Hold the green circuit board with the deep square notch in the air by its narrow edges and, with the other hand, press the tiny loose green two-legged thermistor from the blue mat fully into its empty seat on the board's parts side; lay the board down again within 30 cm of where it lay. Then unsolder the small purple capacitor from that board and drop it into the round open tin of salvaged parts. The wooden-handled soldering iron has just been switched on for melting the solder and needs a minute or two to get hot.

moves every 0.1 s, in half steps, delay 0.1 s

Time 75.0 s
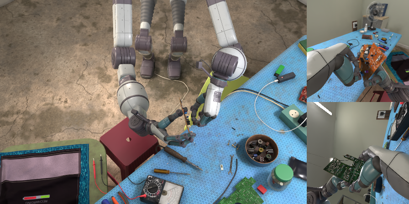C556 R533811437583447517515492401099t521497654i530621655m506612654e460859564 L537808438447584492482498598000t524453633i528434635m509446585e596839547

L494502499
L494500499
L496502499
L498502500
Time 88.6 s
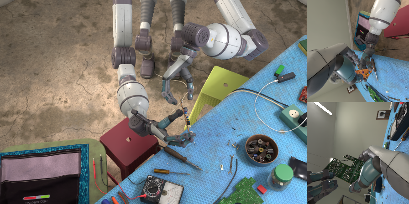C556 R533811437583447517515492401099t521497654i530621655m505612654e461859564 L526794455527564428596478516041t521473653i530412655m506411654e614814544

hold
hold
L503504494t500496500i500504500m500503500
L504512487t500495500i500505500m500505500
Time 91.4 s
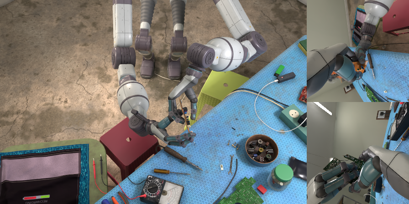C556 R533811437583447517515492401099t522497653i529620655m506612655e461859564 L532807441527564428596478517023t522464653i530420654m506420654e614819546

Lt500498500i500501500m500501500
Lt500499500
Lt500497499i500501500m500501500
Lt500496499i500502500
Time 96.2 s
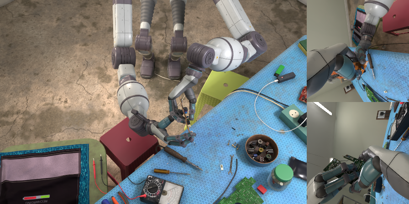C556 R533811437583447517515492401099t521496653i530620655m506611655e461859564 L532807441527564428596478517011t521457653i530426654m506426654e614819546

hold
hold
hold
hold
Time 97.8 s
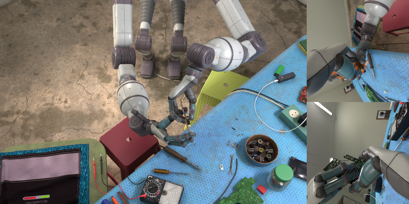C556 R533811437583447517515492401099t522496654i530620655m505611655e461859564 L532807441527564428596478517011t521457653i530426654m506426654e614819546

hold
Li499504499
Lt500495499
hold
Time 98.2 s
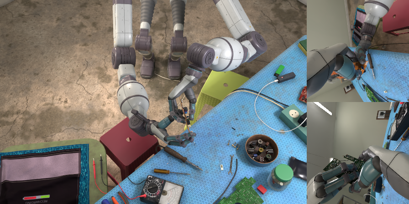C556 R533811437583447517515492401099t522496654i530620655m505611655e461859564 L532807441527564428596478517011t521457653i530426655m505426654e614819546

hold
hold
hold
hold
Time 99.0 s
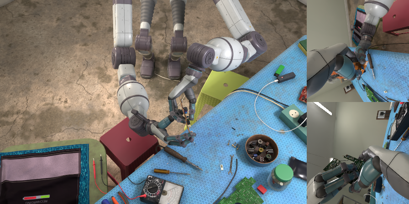C556 R533811437583447517515492401099t522496654i530620655m506612655e461859564 L532807441527564428596478517011t521457653i529426655m505426654e614819546

Lt500493498i500505499m501503499
Lt500490497i500507498m501504498
hold
hold
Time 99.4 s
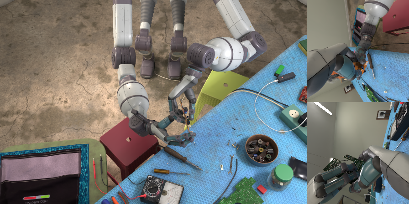C556 R533811437583447517515492401099t521497653i530620655m506612655e461859564 L532807441527564428596478517010t521456653i530427655m506426654e614819546

hold
Lt501487496i500509497m500506498
Lt501486496i500510497
hold
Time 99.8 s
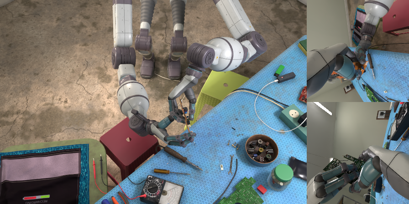C556 R533811437583447517515492401099t521497653i530620655m506612655e461859564 L532807441527564428596478517009t521456653i530427655m506426654e614819546

hold
hold
Lt502483494i499512495m500507497
Lt502482494i499513495
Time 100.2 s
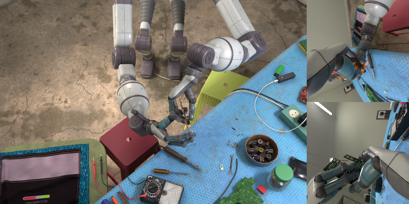C556 R533811437583447517515492401099t521497653i530620655m506612655e461859564 L532807441527564428596478517009t521456653i530427655m506426654e614819546

hold
hold
hold
Lt502478492i500515494m501509496
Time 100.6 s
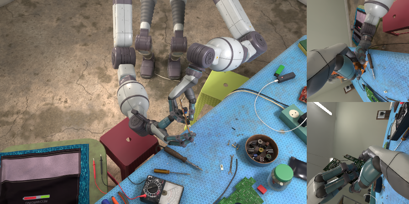C556 R533811437583447517515492401099t521497653i530620655m506612655e461859564 L532807441527564428596478517009t521456653i529427654m506426654e614819546

hold
Li500516494
Lt503477491
hold
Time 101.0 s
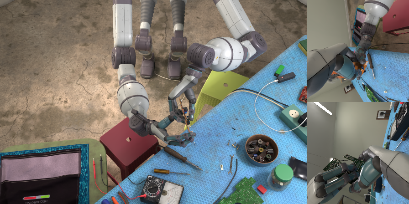C556 R533811437583447517515492401099t521497653i530620655m506612655e461859564 L532807441527564428596478517008t521455653i530427654m506426654e614819546

hold
L500500500t503478492
Lt503475490i499518493m500510496
Lt503474490
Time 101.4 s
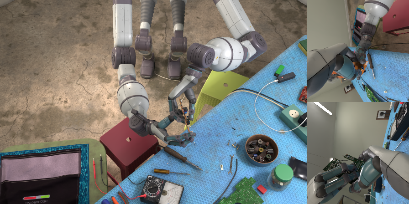C556 R533811437583447517515492401099t521497653i530620655m506612655e461859564 L532807441527564428596478517008t521455653i530427654m506426654e614819546

hold
hold
Lt504472488i500520492m500511495
hold
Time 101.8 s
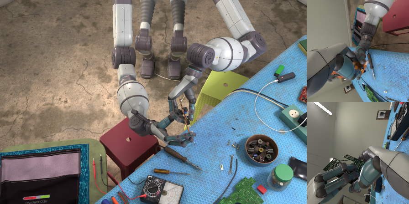C556 R533811437583447517515492401099t521497653i530620655m506612655e461859564 L532807441527564428596478517008t521455653i530427654m506426654e614819546

Li499520492
hold
hold
L498500500
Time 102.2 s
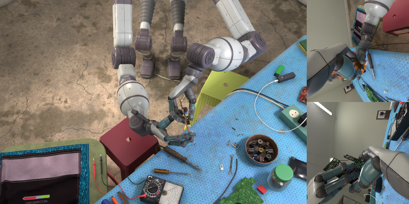C556 R533811437583447517515492401099t521497653i530620655m506612655e461859564 L532807441527564428596478517008t521455652i530427654m505426654e614819546

L496500499
hold
hold
hold
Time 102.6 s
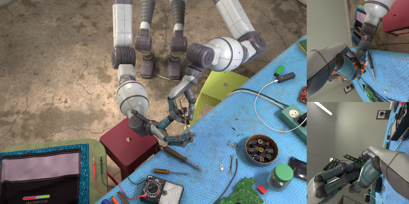C556 R533811437583447517515492401099t522497653i530620655m506612655e461859564 L531807441527564428596478517008t521455652i529427654m505426654e614819546

L498500500
L496500499
L496502499
hold
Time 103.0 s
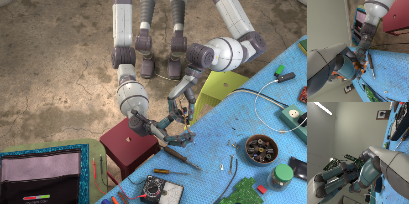C556 R533811437583447517515492401099t522497653i530620655m506612655e460859564 L531807441527564428596478517008t521455653i529428654m505427654e614819545

hold
hold
L496500499
L494500499
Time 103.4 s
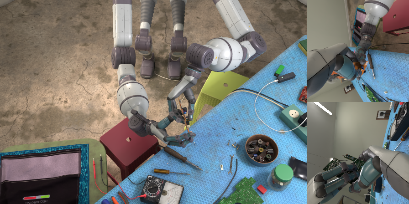C556 R533811437583447517515492401099t522497653i530620655m506612655e460859564 L531808441527564428596478517008t521456653i529428654m505427654e614819545

hold
hold
hold
L494502501
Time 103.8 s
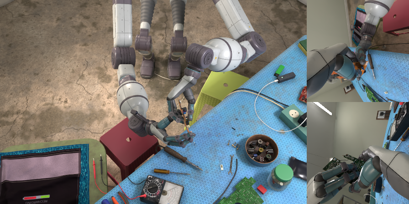C556 R533811437583447517515492401099t522497653i530620655m506612655e460859564 L531808441527564428596478517008t521456653i529428654m505427654e613819545

hold
L494502501
R506498501
hold
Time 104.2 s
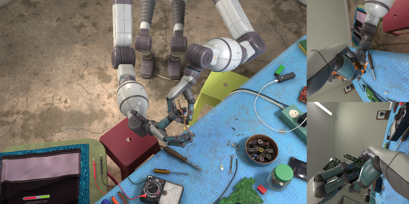C556 R533811437583447517515492401099t522497653i530620655m506611655e460859564 L530808441527564428596478517008t521456653i529429654m505428654e613819545

hold
hold
L494500501
Lt503470488i500517493m501509496
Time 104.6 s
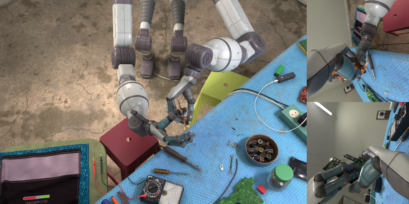C556 R532811437583447517515492401099t522497653i530620655m506611655e460859564 L530808441527564428596478517008t521457653i529429654m505428654e613819545

hold
hold
Rt500530501i499473501 L500500502
L504500503
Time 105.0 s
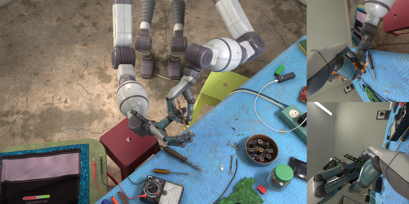C556 R532811437583447517515492401099t523497653i530620655m506611655e460859564 L530808441527564428596478517008t521457653i530429654m506428654e613819545

L506498501
L508498501
hold
hold
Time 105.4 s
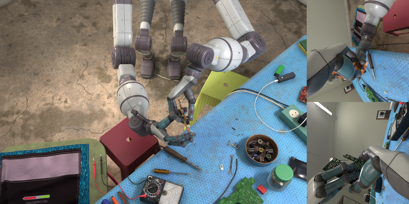C556 R533811437583447517515492401099t521496653i530619655m506611655e461859564 L531807441527564428596478517008t521456653i530429654m506427654e614819546

hold
Lt502484495i499509497m500505498
Lt500501500i500501500m500501500
Li500499500m500499500
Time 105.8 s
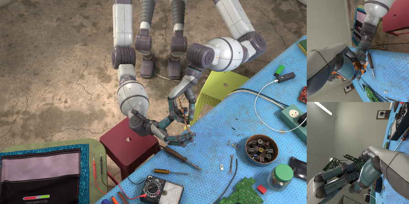C556 R533811437583447517515492401099t521496653i530619655m506611655e461859564 L531807441527564428596478517009t521456653i530428654m506427654e614819546

hold
Lt500500499m500499500
Lt500501500i500499500
Lt500505500i500496500m500495500
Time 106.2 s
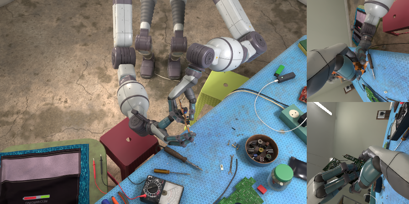C556 R533811437583447517515492401099t521496653i530619655m506611655e461859564 L531807441527564428596478517013t520459653i530426655m506425654e614819546

Lt501507500i500493499m500493499
Lt501505501i500495500m500494500
Lt501502500m500499500
Rt504531502i498474502m500495499
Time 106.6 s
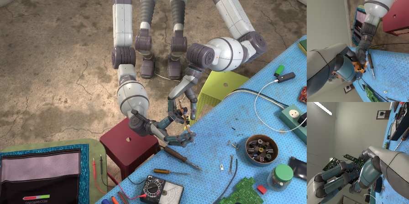C556 R533811437583447517515492401099t520496653i530619655m506611655e461859564 L531807441527564428596478517025t521465653i530420654m506418654e614819546

Lt500499500
hold
hold
hold
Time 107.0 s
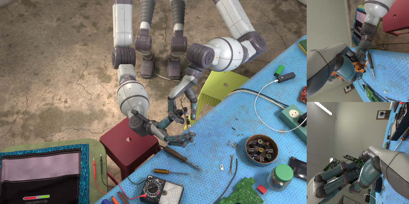C556 R533811437583447517515492401099t522496653i529620655m506611655e461859564 L531807441527564428596478517024t521464653i530420655m506420654e614819546

hold
L496500499
L492500501
L490500500
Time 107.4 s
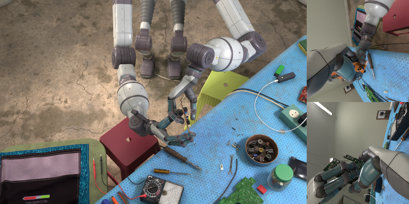C556 R533811437583447517515492401099t522496653i529620655m506611655e461859564 L531807441527564428596478517024t521464653i530420655m506420654e614819545

L494500499
L496500499
L498498500
Le502490498
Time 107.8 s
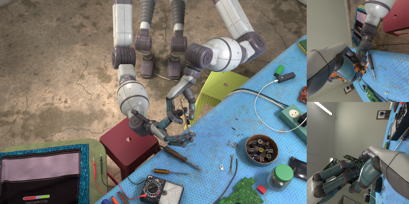C556 R533811437583447517515492401099t522496653i529620655m506611655e461859564 L530807441527564428596478517024t521465653i530420655m506420654e613819545

Rt501531502 L500498500
L500498500
hold
hold
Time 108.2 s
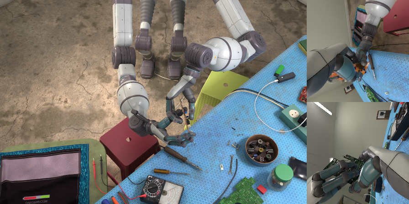C556 R533811437583447517515492401099t521496653i529620655m506611655e461859564 L530807441527564428596478517024t521465653i530420655m506420654e613818545

hold
hold
L506500501i500503500m500503500
L512502502i500505500m500504500
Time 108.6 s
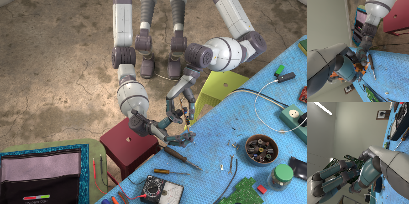C556 R533811437583447517515492401099t521496653i529620655m506611655e461859564 L530807441527564428596478517024t521465653i530420655m506420654e614818545

L512502500i500505500m500504500
Li500505500m500504500
L500500500i500505500m500504500
Li500505500m500504500
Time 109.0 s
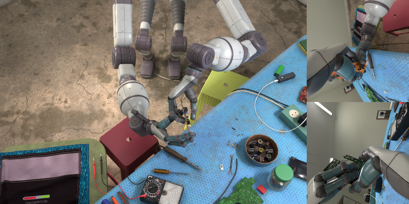C556 R533811437583447517515492401099t521496653i529620655m506611655e461859564 L531807441527564428596478517018t521464653i530426655m506426654e615818546

Li499500500m500505500
Lm500505500
Lt500496500i500504499m500500499
Lt501492498i500507498m500501498
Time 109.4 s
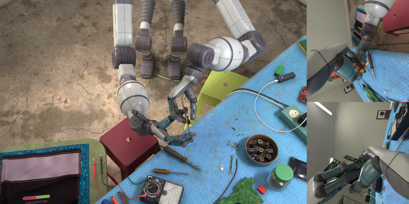C556 R534811437583447517515492401099t520496653i529620655m506611655e461859564 L531807441527564428596478517016t521464653i529427655m506429655e615818546

Lt501488497i500510497m500502498
Lt501488496i500510496m500504498
Li500511497m500504499
hold
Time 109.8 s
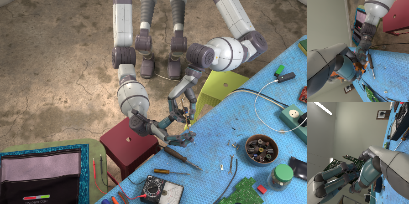C556 R533811437583447517515492401099t520496653i529620655m506611655e461859564 L531807441527564428596478517010t522459652i530429654m506428654e615818546

hold
hold
Li499510496
hold
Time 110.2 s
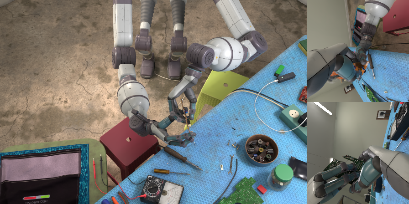C556 R534811437583447517515492401099t520496653i529620655m505611655e461859564 L531807441527564428596478517009t522459652i531430655m506429654e615818546

Rt504531502i500474502
hold
hold
hold
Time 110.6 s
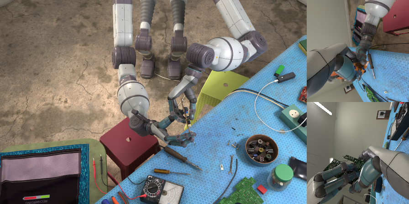C556 R534811437583447517515492401099t520496653i530620655m506611655e461859564 L531807441527564428596478517009t522459652i530430655m506429654e615818546

hold
Lm501504498
hold
Lm500504498
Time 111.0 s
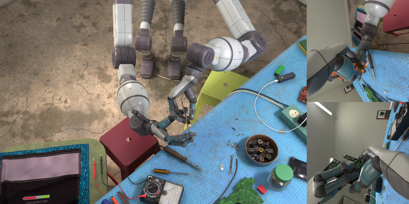C556 R534811437583447517515492401099t520496653i530620655m506611655e461859564 L531807441527564428596478517009t522459652i530430655m506429654e615818546

hold
Rt505530501i498474501
hold
Li499510496
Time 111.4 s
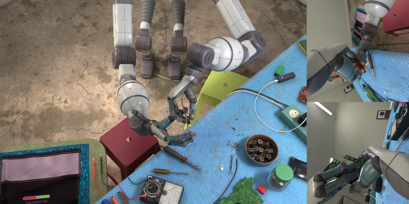C556 R534811437583447517515492401099t521496653i530619655m506611655e461859564 L531807441527564428596478517009t522459652i530430655m506429654e615818546

hold
hold
hold
hold
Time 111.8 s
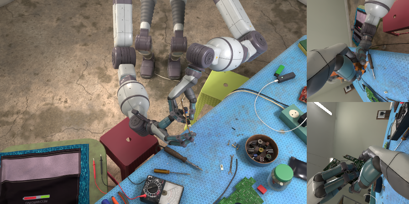C556 R534811437583447517515491401099t522496653i529619655m506611654e461859564 L531807441527564428596478517009t522459652i529430654m506429654e615818546

hold
hold
hold
hold
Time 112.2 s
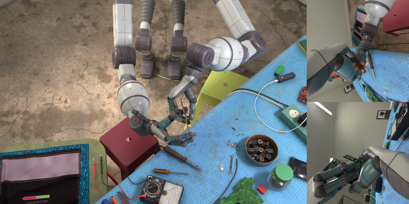C556 R534811437583447517515491401099t522496653i529619655m506611654e461859564 L531807441527564428596478516009t522459652i529430654m506429654e615818546

hold
hold
Rt502531502m500496500
hold
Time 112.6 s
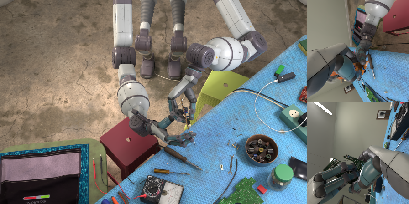C556 R534811437583447517515491401099t522496653i529619655m506611654e461859564 L531807441527564428596478516009t522459652i529430654m506429654e615818546

Lt500490497
hold
hold
hold
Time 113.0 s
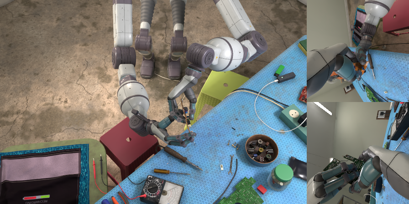C556 R534811437583447517515492401099t521496653i529619655m505611655e461859564 L531807441527564428596478517009t521459652i529430654m506429654e615818546

Lt501488497i500511496m501505498
Li500512496
hold
Lm500505498
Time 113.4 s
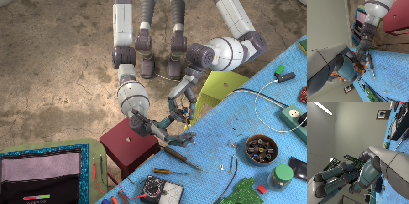C556 R534811437583447517515492401099t521496653i529619655m505611655e461859564 L531807441527564428596478517009t521459652i530430655m506429654e615818546

hold
hold
hold
hold
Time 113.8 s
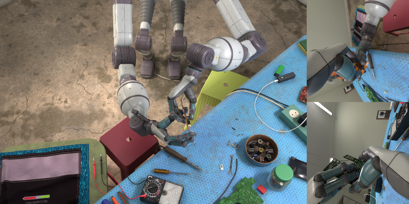C556 R534811437583447517515492401099t521496653i529619655m505611655e461859564 L531807441527564428596478517009t521459652i530430655m506429654e615818546

hold
hold
hold
hold
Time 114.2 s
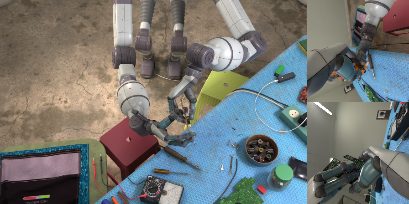C556 R534811437583447517515492401099t521496653i529619655m505611655e461859564 L531807441527564428596478517009t521459652i530430655m506429654e615818546

hold
Lt502488497
hold
hold
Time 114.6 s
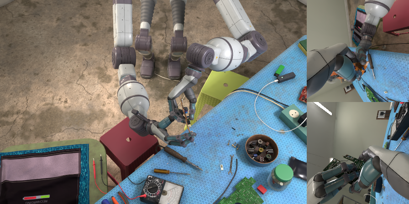C556 R534811437583447517515492401099t521496653i529619655m505611655e461859564 L531807441527564428596478517009t521459653i530430655m506429654e615818546

hold
hold
hold
hold
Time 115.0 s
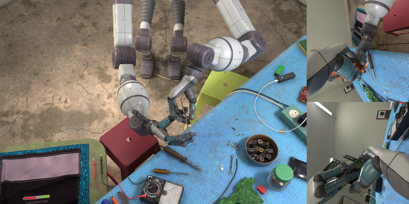C556 R534811437583447517515492401099t521496653i529619655m505611655e461859564 L531807441527564428596478517009t521459653i530430655m506429654e615818546

hold
hold
L500500500
Lt502479493i499517493m500507496
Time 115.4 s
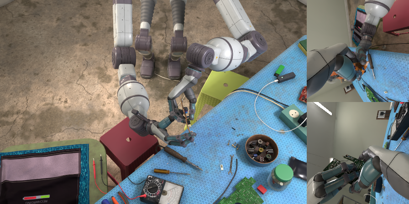C556 R534811437583447517515492401099t521496653i529619655m505611655e461859564 L531807441527564428596478517009t521459653i530430655m506429654e615818546

Lt503474490i499521491m501509495
L500500500t503472490i499522491m501511496
hold
Lm500510496
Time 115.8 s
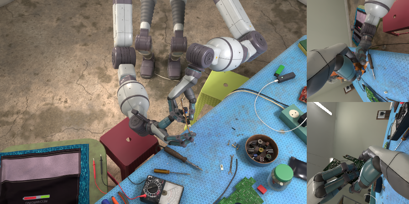C556 R533811437583447517515491401099t521496653i529620655m505611655e461858564 L531808441527564428596478516008t521459653i526431654m506430654e614818546

Li504522490
hold
Lt503472489i501506497
Lt503471489i494508496
